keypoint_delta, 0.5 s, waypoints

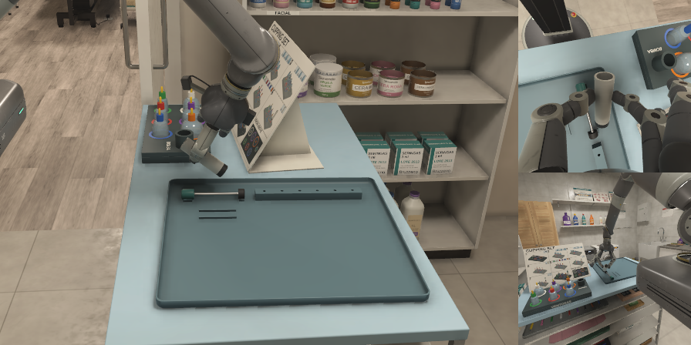R -112 590 1241, -42 87 25, 23 -17 96, 23, tips 0 -26 175, 30 104 172, 0 20 177, -30 99 175. Base. Camera 703, 1 46 89, 100 -3 0

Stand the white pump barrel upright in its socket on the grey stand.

R509503545449447553452453521t500520492i500492504m500470486r500497501 B500500500
